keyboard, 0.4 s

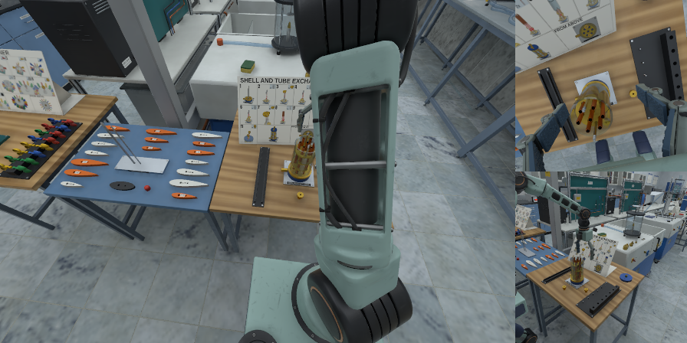R 219 482 533, 1 100 6, 99 0 -14, 121. Base. Camera 704, 0 81 59, 100 0 0

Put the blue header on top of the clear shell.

> d76 f22 w70 i5 e2 l1
